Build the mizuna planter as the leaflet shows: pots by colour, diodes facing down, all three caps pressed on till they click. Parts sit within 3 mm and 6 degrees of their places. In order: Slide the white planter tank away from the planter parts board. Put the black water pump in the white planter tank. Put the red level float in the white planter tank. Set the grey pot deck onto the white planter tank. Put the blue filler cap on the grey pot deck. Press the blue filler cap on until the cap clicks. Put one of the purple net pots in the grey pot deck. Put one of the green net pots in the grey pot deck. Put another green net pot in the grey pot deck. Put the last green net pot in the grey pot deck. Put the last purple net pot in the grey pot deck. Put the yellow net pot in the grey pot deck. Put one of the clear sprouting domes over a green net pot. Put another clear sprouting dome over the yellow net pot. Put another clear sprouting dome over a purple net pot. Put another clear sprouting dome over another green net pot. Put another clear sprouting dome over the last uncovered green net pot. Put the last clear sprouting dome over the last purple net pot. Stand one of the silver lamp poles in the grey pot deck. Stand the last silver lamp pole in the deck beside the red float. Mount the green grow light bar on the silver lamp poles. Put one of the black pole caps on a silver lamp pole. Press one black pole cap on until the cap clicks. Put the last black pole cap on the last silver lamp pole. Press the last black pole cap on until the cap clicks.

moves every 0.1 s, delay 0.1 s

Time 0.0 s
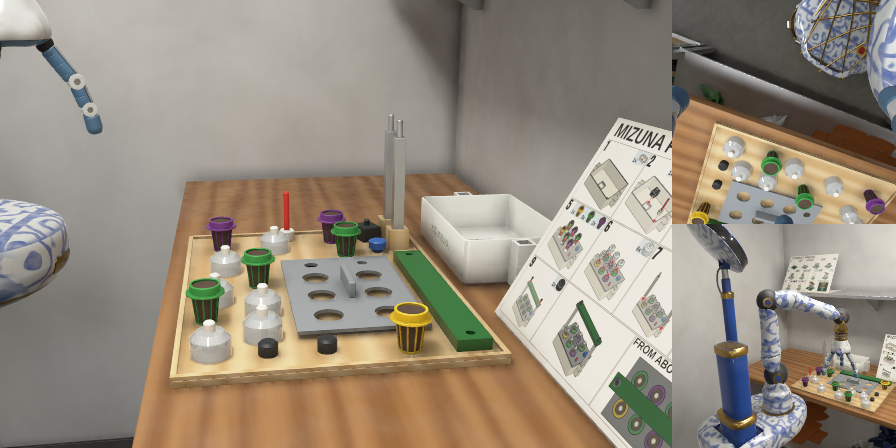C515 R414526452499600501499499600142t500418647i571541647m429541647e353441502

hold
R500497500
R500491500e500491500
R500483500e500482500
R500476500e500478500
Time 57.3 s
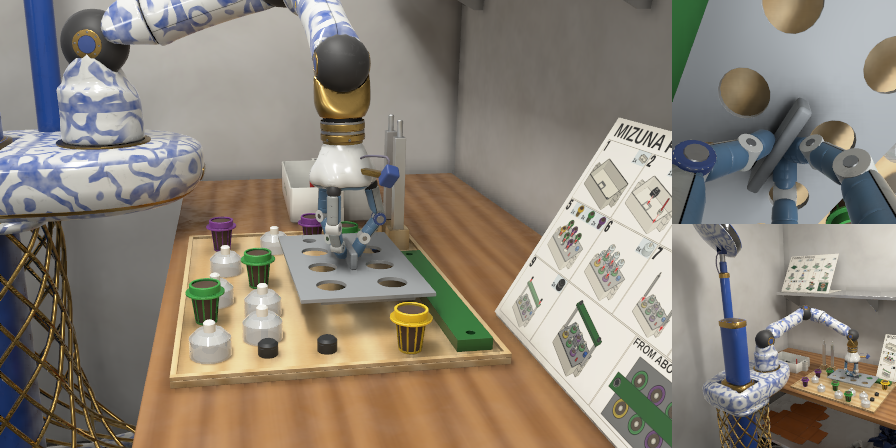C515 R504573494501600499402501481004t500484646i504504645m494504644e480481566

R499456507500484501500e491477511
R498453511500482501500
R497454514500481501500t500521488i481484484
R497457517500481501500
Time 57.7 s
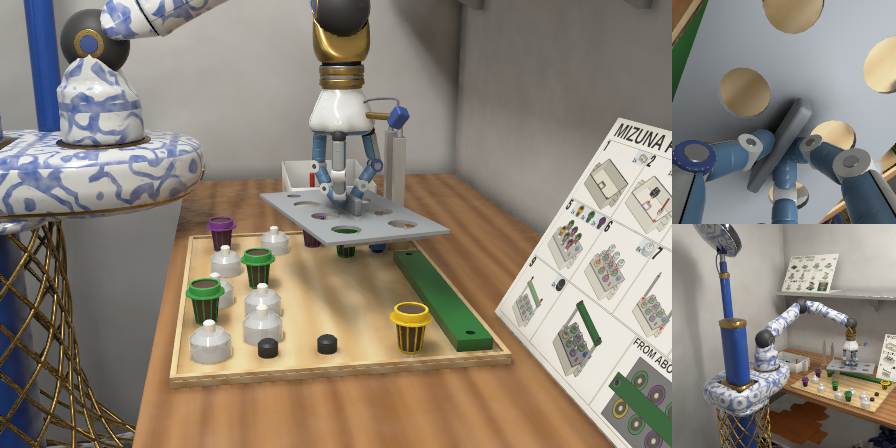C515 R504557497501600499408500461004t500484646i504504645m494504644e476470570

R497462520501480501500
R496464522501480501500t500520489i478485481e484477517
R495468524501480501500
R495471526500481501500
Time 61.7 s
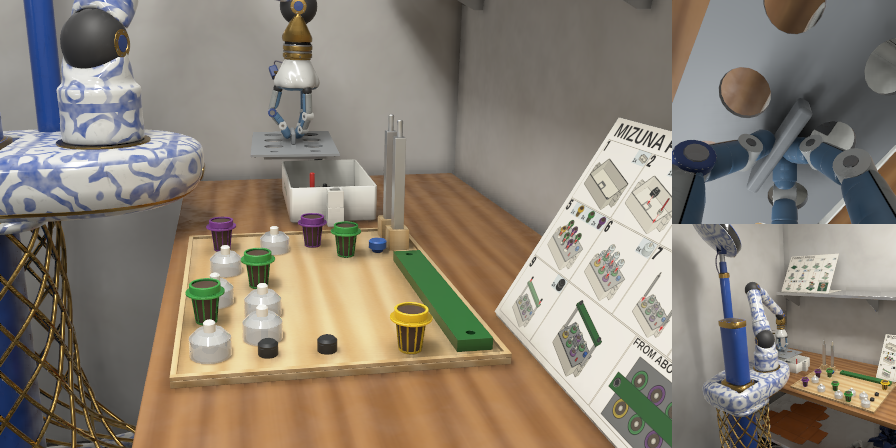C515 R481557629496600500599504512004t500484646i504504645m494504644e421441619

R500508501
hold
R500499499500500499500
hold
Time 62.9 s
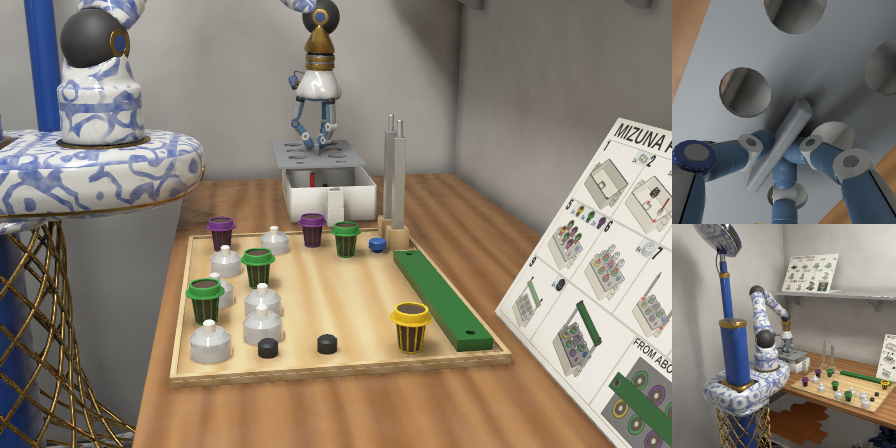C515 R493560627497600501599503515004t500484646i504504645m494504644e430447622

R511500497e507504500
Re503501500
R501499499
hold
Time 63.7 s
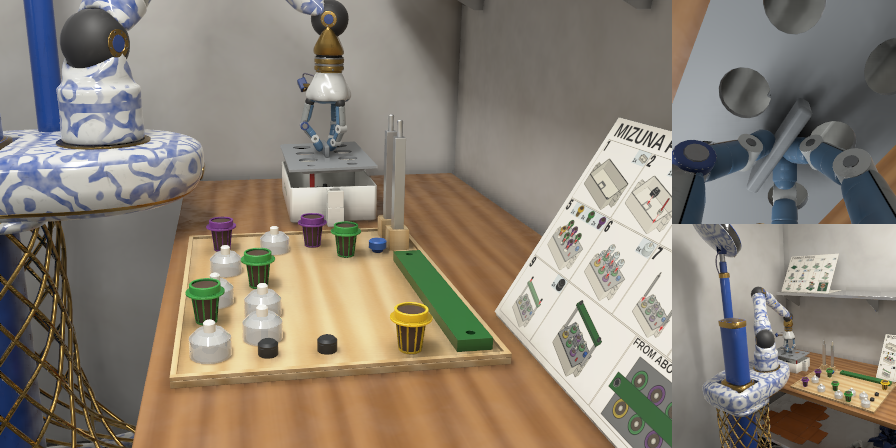C515 R497562626498600501599502515004t500484646i504504645m494504644e434450622

R500514500
R500512500501500500500
R500509500
R500506500
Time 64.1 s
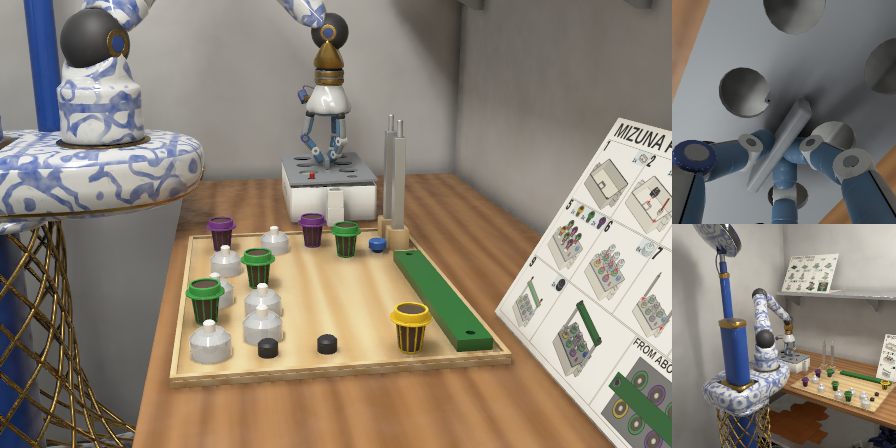C515 R497568626498600501599502515004t500484646i504504645m494504644e436452623

R500504500
Ri478485481
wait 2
Rt500510495i488492492m511493493
Rt500499500i499500500m501500500
Ri501500500m499500500
R499498499t500499500i501500500m499500500
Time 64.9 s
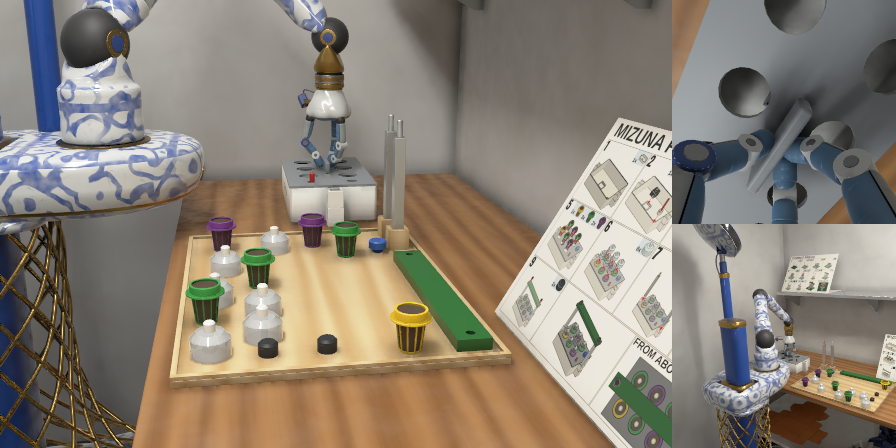C515 R497570626498600501599502515005t500483646i505505646m493505644e437453624

R499498499t500499499i501500499m498500499
R500497500t500498500i502500499m498501499
R500496500t500491500i513505499m489505500
R500495500t500486500i522510499m481509501
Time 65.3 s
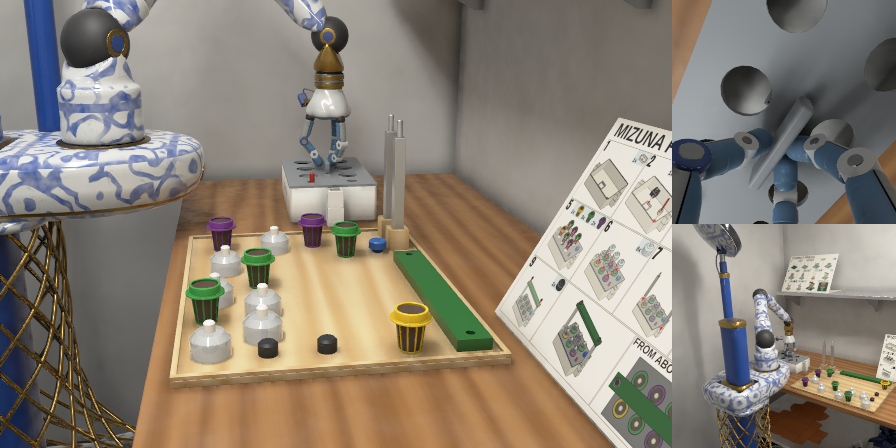C515 R497569626498600501599502515010t500481646i507507646m491507644e437453623

Rt500486501i524511500m482509502
Rt500492501i514507501m488506502
Rt500498500i505503501
Rt500501500
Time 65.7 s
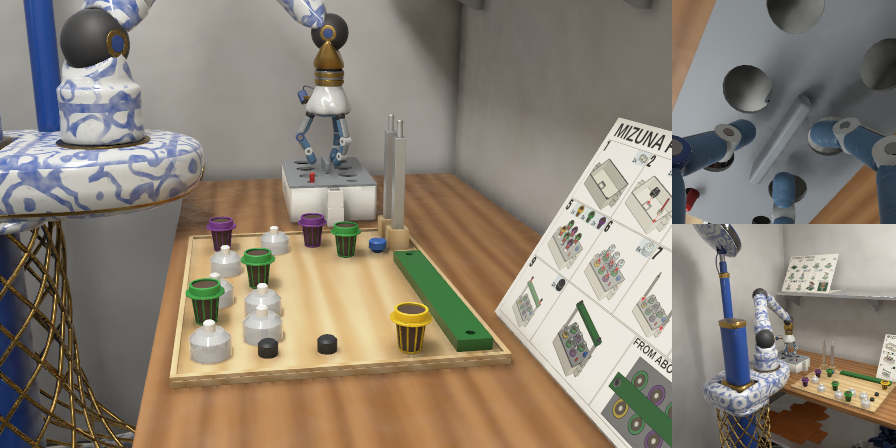C515 R497568626498600501599502515048t500467647i528516646m474515646e437452623

R499498500t500499500i500500501m498501501
R499490499t500499500m498501500
R500481496500499500500
R500472487500497500500e490485489
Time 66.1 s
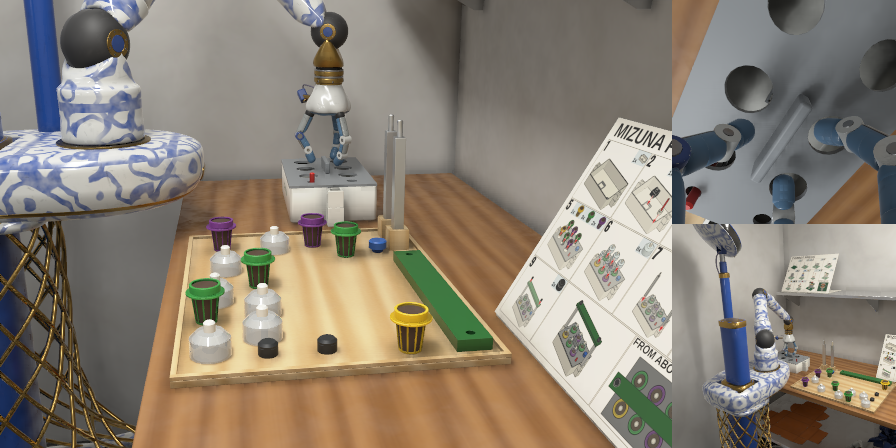C515 R497566626498600501599502515051t500467647i529517647m471516647e436451623

R500465476500495499500e488479482
R499462467501492499500e488475474
R499462460501491499500e489474470
R500464456501490499500
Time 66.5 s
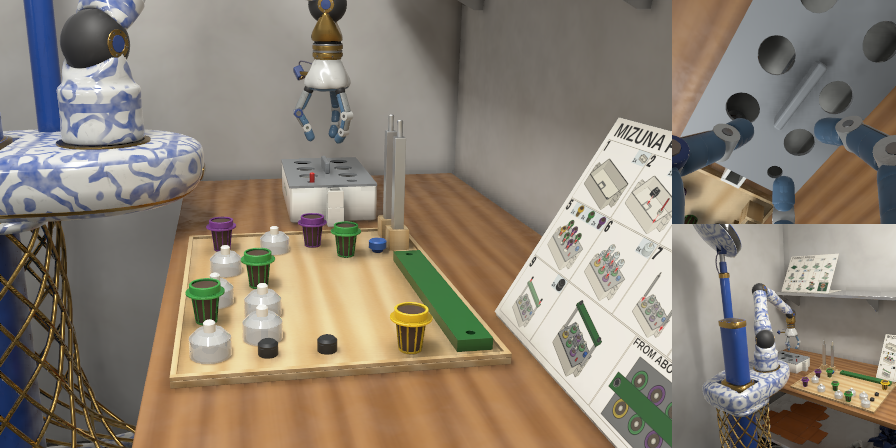C515 R497552617499600502598500522052t500466646i529517647m470517646e431442615

R501466454500489499500
R502468452500488498500
R502471450501488498500
R503475447501488498500
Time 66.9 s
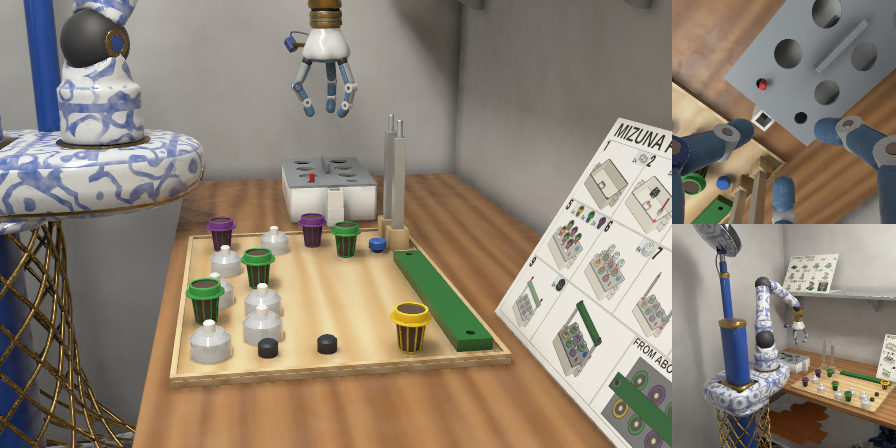C515 R498538598501600504593497538052t500466646i529517647m470517646e427433600

R505479446500487498500e499493477
R506485446500487498500
R508492446500487498500
R511502445500487497500
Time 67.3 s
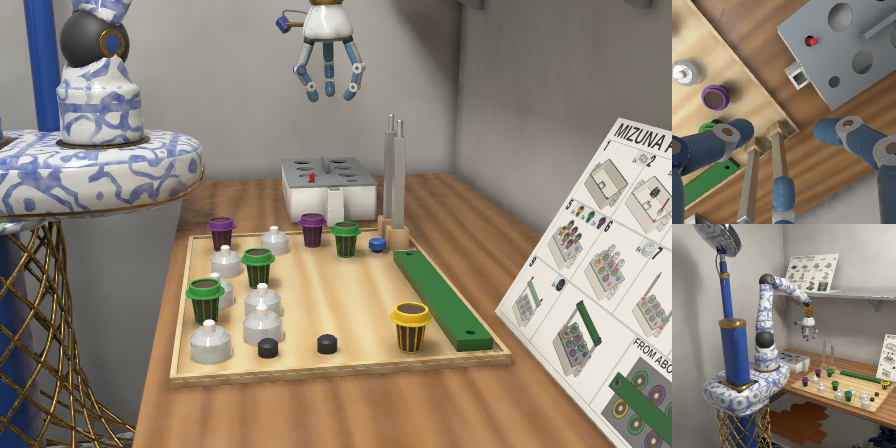C515 R499528575504600507584493554052t500466646i529517647m470517646e427429588

R514511447500487497500
R515524454500487497500
R517535461500488497500
R517543470499488497500e540523490
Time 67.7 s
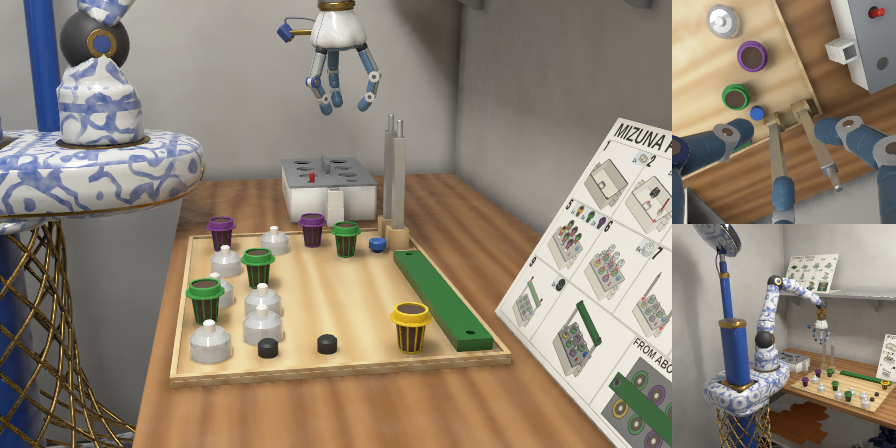C515 R505533553506599510571489569052t500466646i529517647m470517646e438433582

R517548478499489497500e538525490
R517551486500490496500e535526488
R516553490500490496500
R515551495500491496500
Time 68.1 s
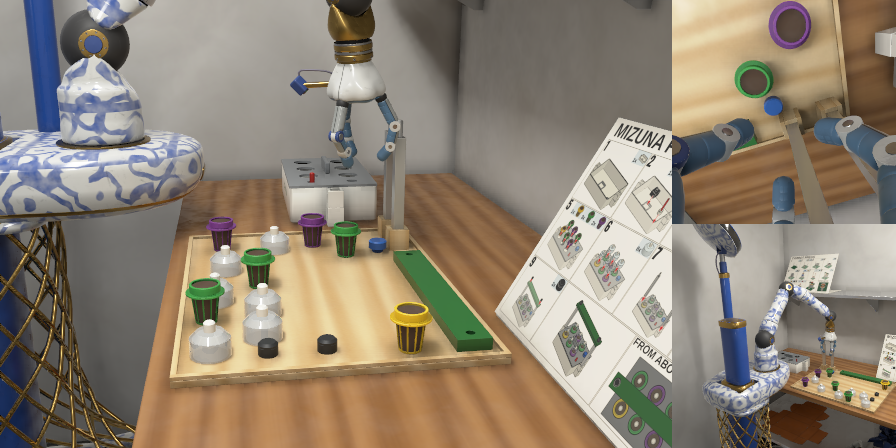C515 R512553543507599511558487580052t500466646i529517647m470517646e455444577

R513546498499494497500
R510535501499496498500
R507525502
R504513501
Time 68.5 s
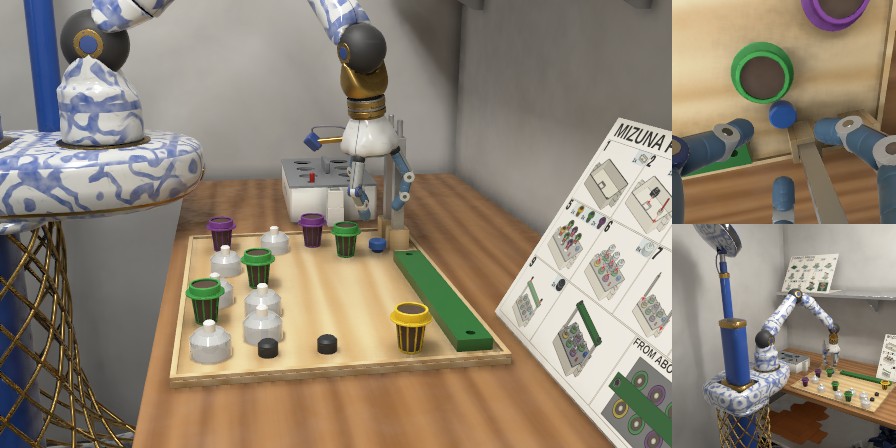C515 R518572541509599512549485586052t500466646i529517647m470517646e466454571

R501505501500500499500
hold
hold
R500505501
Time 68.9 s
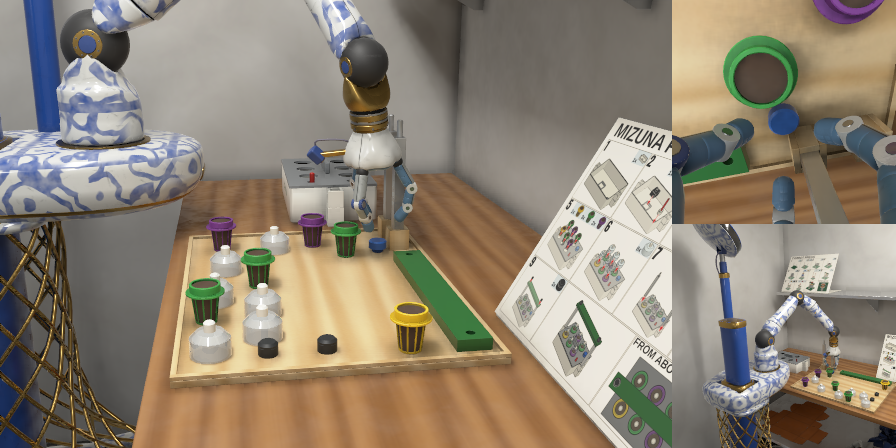C515 R519576542510599512549485586052t500466646i529517647m470517646e467456570

R500511501
R500515501500500499500e506508500
R500517501
R500515501
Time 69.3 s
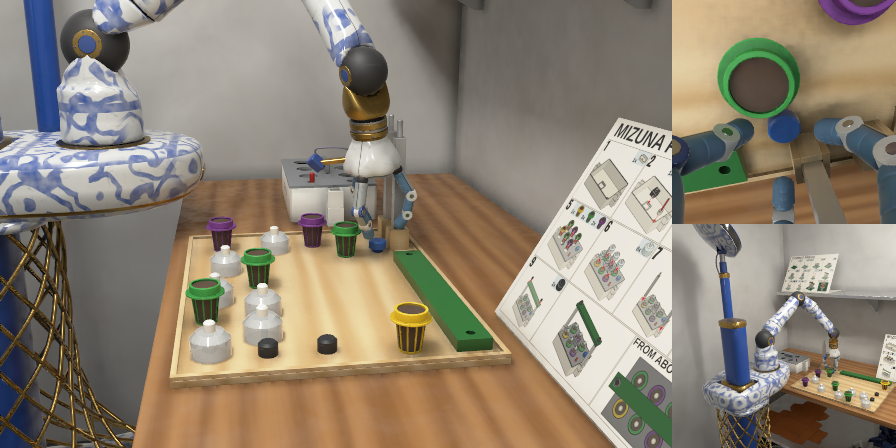C515 R519580542511599512549484586052t500466646i529517647m470517646e469459570

R500512500
R500509501
R499507501
R499504501
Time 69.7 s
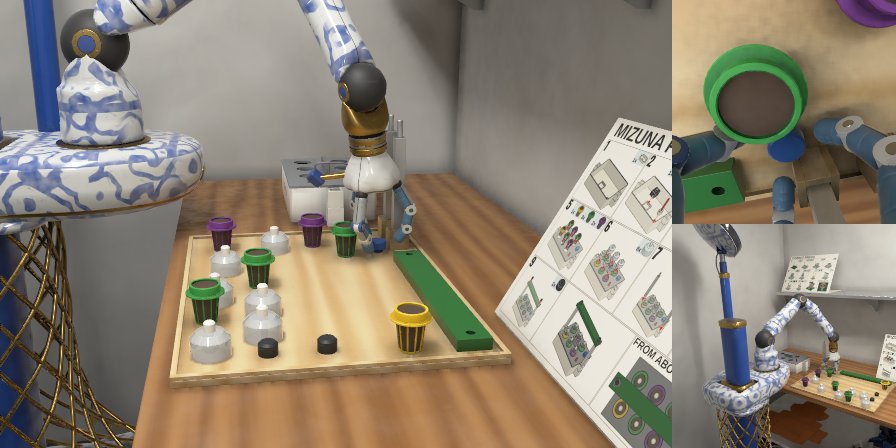C515 R519586542511599512548484586052t500466646i529517647m470517646e471462569

R500501500
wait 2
Rt500503500i497498500m502499500
Rt500505500i495497499m504498500
hold
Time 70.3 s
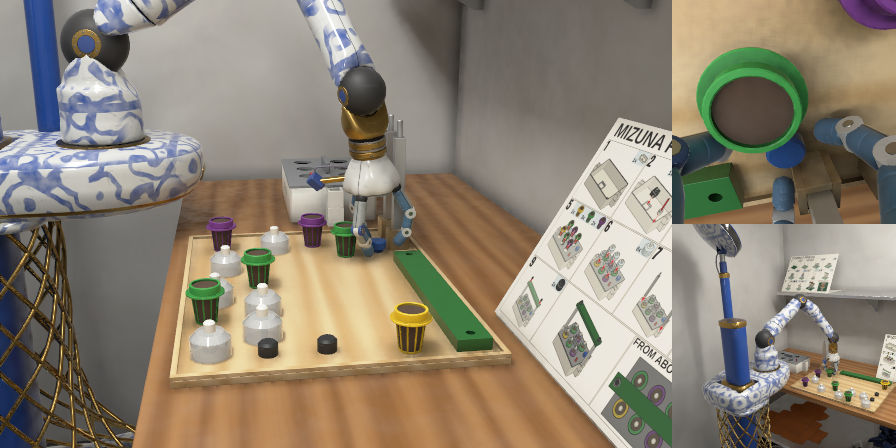C515 R519587542511599512548484586051t500467646i529517647m471517646e471462569

Rt500505500i495497500m504498500
Rt500505500i496498500m504498500
Rt500505500i496498500m504498500
Rt500505500i496498500m504498500
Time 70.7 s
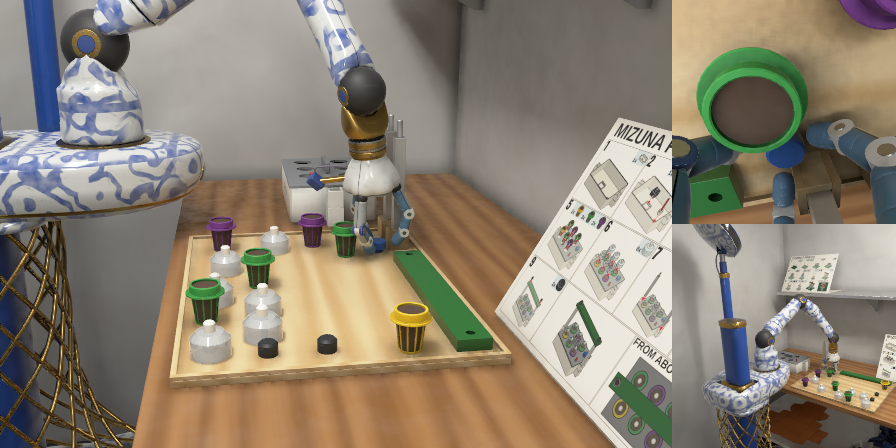C515 R519587542511599512548484586039t500473646i523513647m475514646e471462569

Rt500505500i496498500m504498500
Rt500505500i496498500m504498500
Rt500505500i496498500m504498500
Rt500502500i498499500m504498500
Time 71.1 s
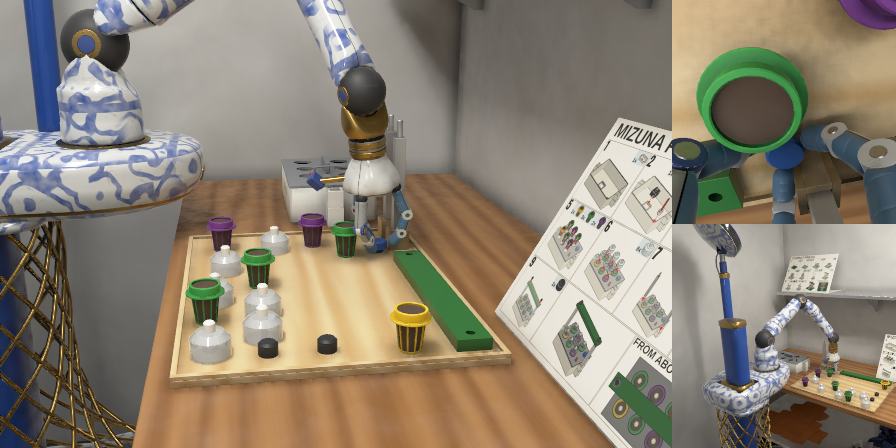C515 R519587542511599512548484586029t500479647i519511647m479512646e471462569

Rm501499499
Rt500505498i493495497m506496497
Rt500509496i488492494m511494495
Rt500512494i486491492m514493493
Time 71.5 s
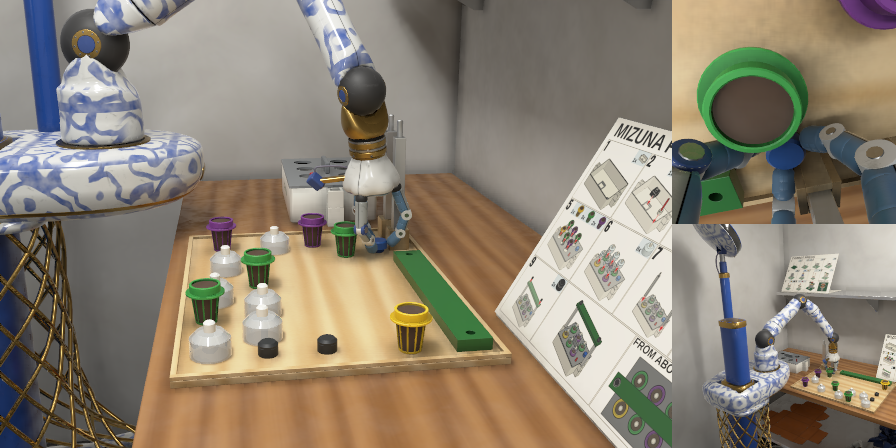C515 R519587542511599512548484586026t500480647i518511647m481511646e471462569

Rt500511495m513493494
Ri487492493
hold
hold
R500495500
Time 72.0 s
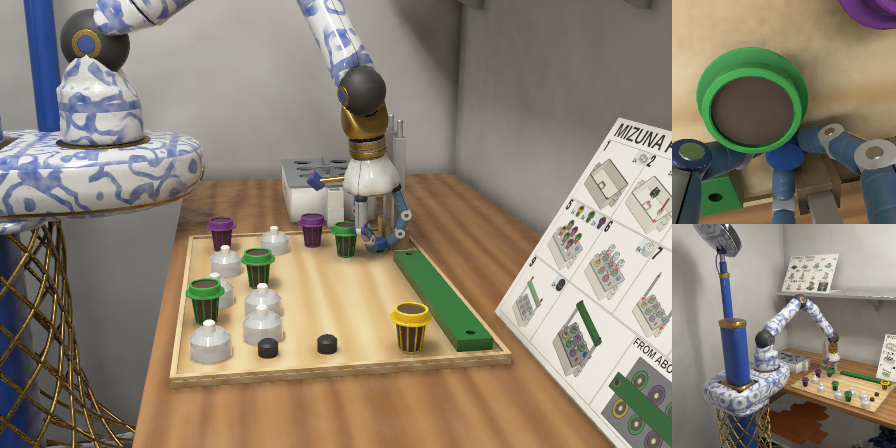C515 R519587542511599512548484586024t500481646i517510646m481511646e471462569

R499489500
R499484500
R500481499
R500480499
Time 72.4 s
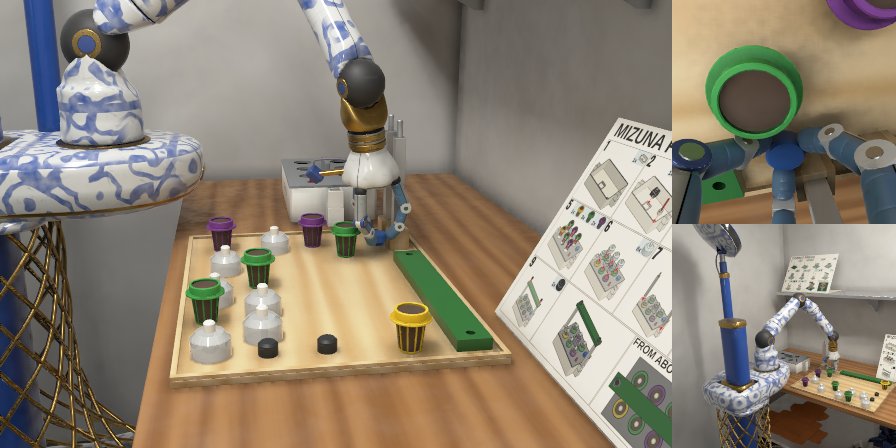C515 R518583542511599512548484586024t500481646i517510646m481511646e470460569

R500481499
R500488500
hold
hold
